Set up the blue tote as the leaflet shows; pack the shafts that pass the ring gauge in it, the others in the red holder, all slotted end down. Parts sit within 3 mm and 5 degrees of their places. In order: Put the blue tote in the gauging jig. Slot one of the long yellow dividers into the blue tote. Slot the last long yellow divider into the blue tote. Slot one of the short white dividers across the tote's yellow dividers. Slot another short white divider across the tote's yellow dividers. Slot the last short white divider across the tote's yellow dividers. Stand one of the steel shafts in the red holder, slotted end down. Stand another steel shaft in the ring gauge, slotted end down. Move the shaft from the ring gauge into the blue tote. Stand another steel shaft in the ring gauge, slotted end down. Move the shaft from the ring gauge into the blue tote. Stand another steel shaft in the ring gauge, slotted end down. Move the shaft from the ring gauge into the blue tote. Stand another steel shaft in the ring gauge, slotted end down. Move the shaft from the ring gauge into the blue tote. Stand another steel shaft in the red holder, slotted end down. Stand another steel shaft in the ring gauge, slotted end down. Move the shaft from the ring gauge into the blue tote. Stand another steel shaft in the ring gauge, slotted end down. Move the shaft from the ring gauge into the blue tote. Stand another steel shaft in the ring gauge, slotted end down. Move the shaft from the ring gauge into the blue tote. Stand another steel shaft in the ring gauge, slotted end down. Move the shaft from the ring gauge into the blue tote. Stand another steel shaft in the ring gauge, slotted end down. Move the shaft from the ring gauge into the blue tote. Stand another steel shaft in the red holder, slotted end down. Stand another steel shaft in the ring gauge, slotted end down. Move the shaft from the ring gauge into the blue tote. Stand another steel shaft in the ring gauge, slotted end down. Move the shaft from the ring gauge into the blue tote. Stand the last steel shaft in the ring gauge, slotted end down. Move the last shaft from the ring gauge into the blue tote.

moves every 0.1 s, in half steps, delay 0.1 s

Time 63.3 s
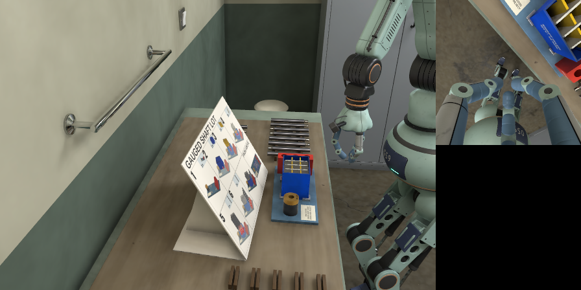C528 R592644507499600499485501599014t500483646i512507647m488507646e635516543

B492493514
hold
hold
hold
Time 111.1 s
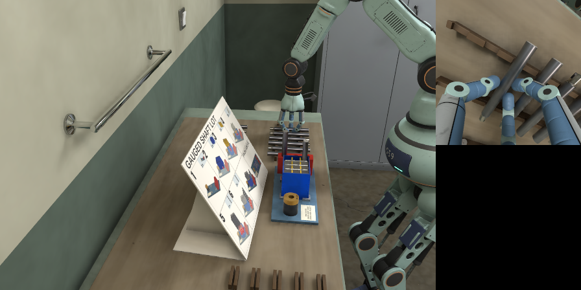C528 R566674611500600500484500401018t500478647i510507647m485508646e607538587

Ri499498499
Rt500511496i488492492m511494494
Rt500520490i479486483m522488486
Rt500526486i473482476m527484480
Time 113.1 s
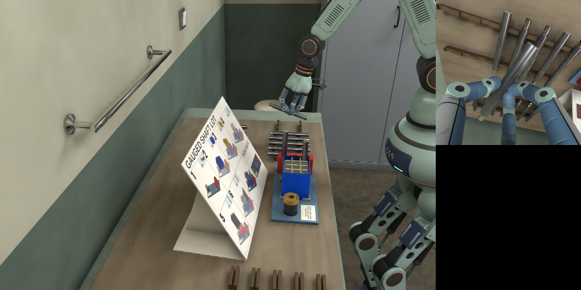C528 R561646593473596506457493410007t500480646i503505644m493505642e630519571

R473448394477542540500
R474452393470542538500
R476456391465540535500
R479462391462540533500
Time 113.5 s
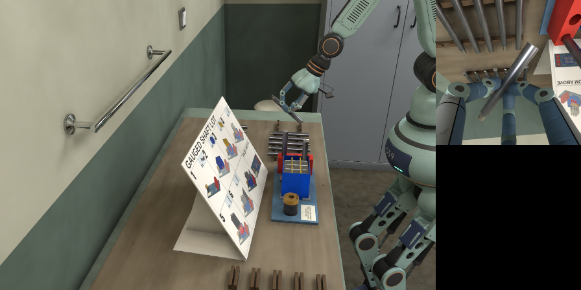C528 R555635571448585504437465431007t500480646i503505644m493505642e642514563

R480468393458538531500
R483474398455536528500
R484478402452536526500
R486486410452534523500
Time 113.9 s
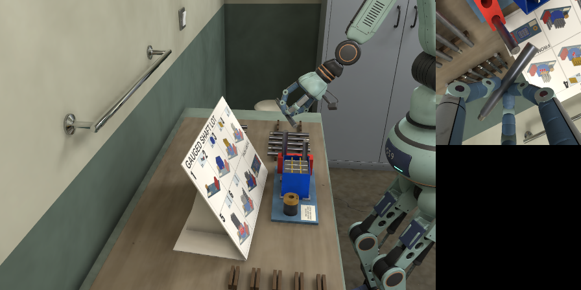C528 R550628548430572499433434466007t500480646i503505644m493505642e645513559

R487490414452534523500
R491494418451534521500
R493498422449534520500
R494502429449532520500
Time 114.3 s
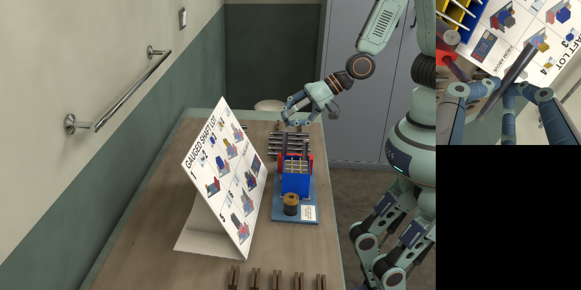C528 R547625529419558496442419511007t500480646i503505644m493505642e640515553

R497504432449530520500
R500506435449530520500
R500510438449530520500
R501512442448528521500
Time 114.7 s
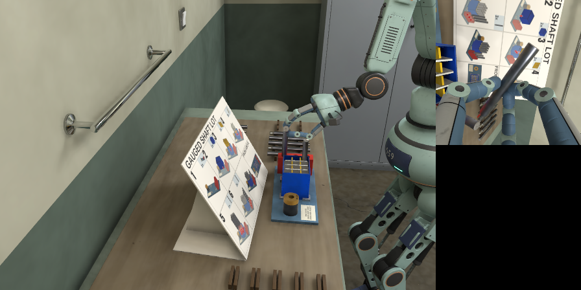C528 R546626514410544498462425554007t500480646i503505644m493505642e632520542

R501514445448528524500
R503518449449526526500
R504522450448524527500
R504524450448522530500
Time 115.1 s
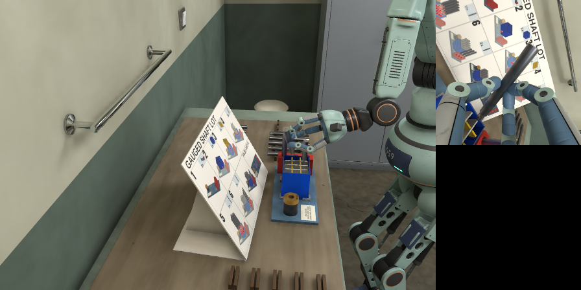C528 R547628502404528504488448584007t500480646i503505644m493505642e625530527

R506528452449520531500
R507538456451518533500
R506546460455516531500
R503550475470510521500
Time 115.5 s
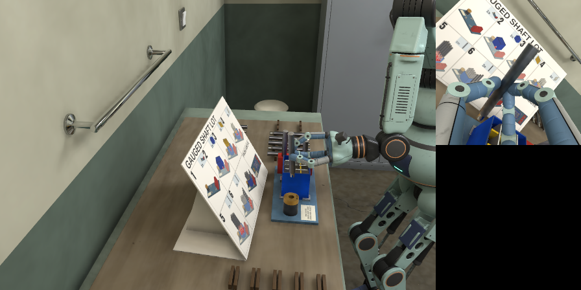C528 R548634492401509512511484598007t500480646i503505644m493505642e620546509

R501550487486504511500
R501530496
R501510499
R501500501500500500500
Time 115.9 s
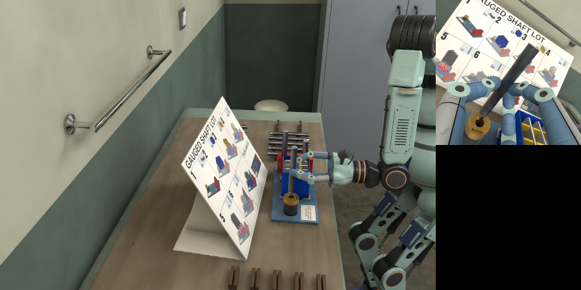C528 R548644488401500516516500599007t500480646i503505644m493505642e618560500

hold
hold
R499502501504500496500
R499504501507500493500
R499502501506500494500
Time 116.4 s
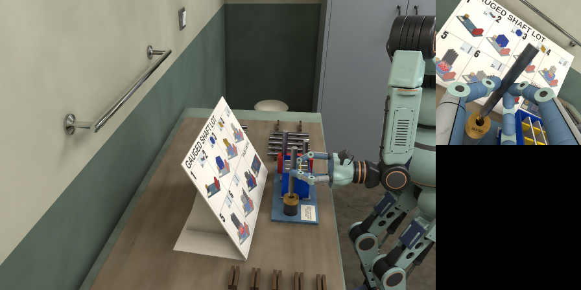C528 R548644489401501516516498599007t500480646i503505644m493505642e618560500

R500502500
R500508500
R500514500
R500510500
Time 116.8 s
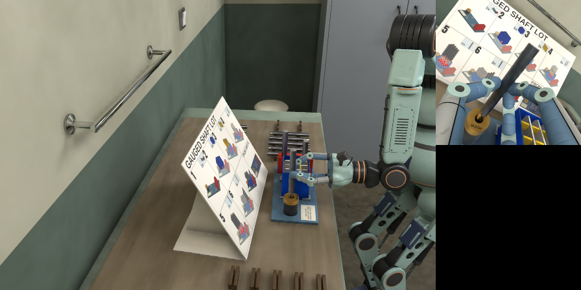C528 R548645489401503516516496599007t500480646i503505644m493505642e618560500

hold
hold
R501506501501500504500
R503514500501500510500
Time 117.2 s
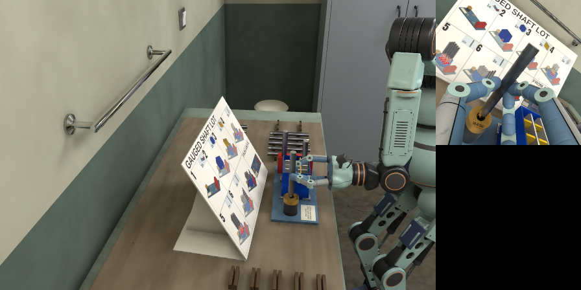C528 R548647489401503516516496599007t500480646i503505644m493505642e617561500

R503514500501500510500
R503512500501500507500
R506510500501500510500
R507508499501500513500
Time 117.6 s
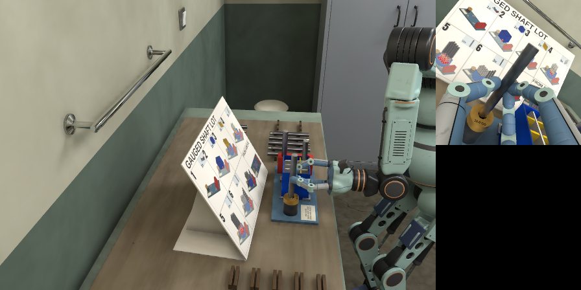C528 R549650489401497517517495598007t500480646i503505644m493505642e616567498

R510508499503500511500
R510508499503500508500
R508508500501502507500
R504506499
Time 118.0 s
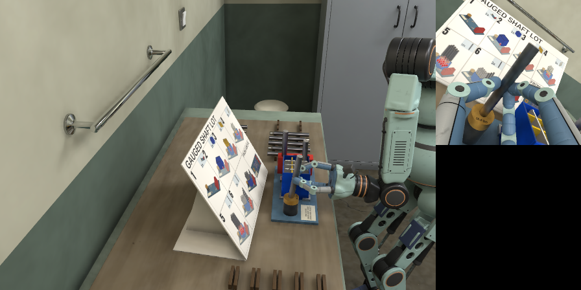C528 R550650489402488516517495598007t500480646i503505644m493505642e615572495

R500502500500500497500
R496502501499498490500
R492500503499500484500
R489500503499500482500
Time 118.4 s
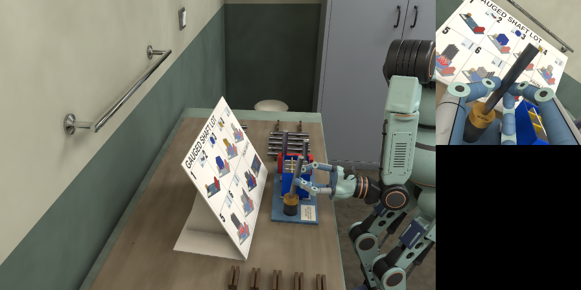C528 R550651489402489517517496598007t500480646i503505644m493505642e616572495

R489500503497500483500
R490496501497500486500
R496496501499500490500
hold
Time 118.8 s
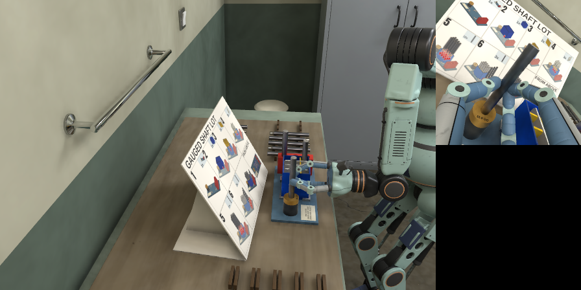C528 R548651489401502517517495598007t500480646i503505644m493505642e616565498

hold
hold
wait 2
R497498500
hold
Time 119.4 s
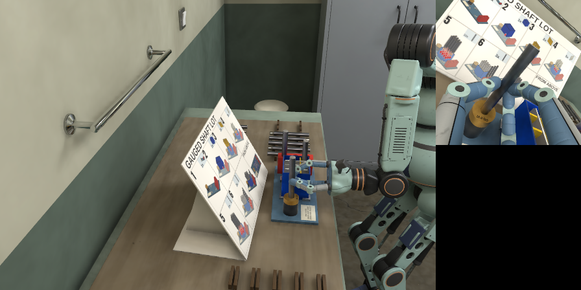C528 R548651489401504517516495599007t500480646i503505644m493505642e616564499

hold
hold
R500508500
R500516500
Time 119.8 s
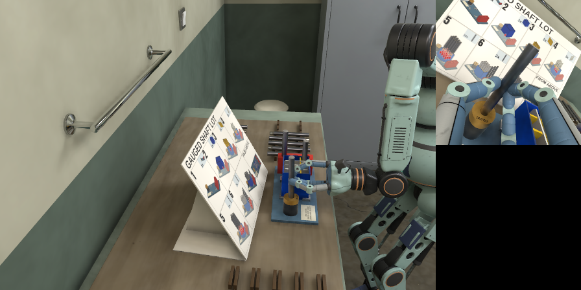C528 R548651489401504517516495599007t500480646i503505644m493505642e616564499

R500524500
R500530500
R499528501
R499522501
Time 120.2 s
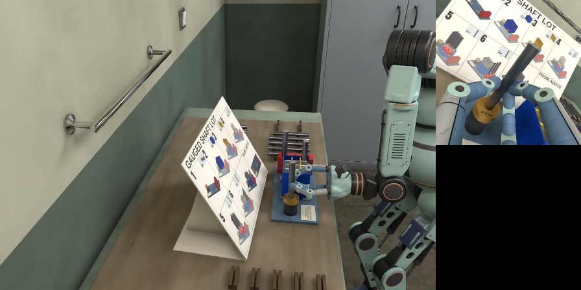C528 R548655489401503517517495599007t500480646i503505644m493505642e615568497

R499512501
hold
hold
Rt500513494i488491491m511493493
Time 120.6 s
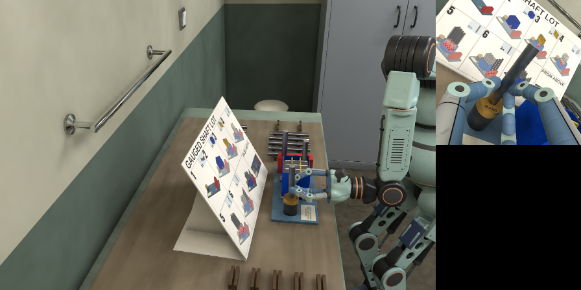C528 R548658489401503517516495599007t500480646i503505644m493505642e615571496

Rt500501500i499500500m501500500
Rt500498500i502501500m498501500
R496500501t500496500i503502500m497502500
Rt500490499i514507500m490506501
R500496500t500490499i518508501m488506502
